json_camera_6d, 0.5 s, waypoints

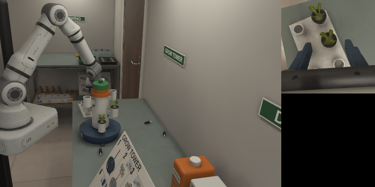R -286 -10 1577, -9 56 82, 100 3 9, 61. Base. Camera 1509, 6 -93 -36
{"arm": {"position": [-0.286, -0.010, 1.577], "rotation": [-0.027, -0.827, 0.561, 0.995, 0.030, 0.093], "gripper": 0.061}, "base": [0.000, 0.000, 0.000]}

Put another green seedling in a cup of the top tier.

{"arm": {"position": [-0.292, 0.049, 1.632], "rotation": [-0.025, -0.828, 0.560, 0.995, 0.031, 0.090], "gripper": 0.058}, "base": [0.000, 0.000, 0.000]}
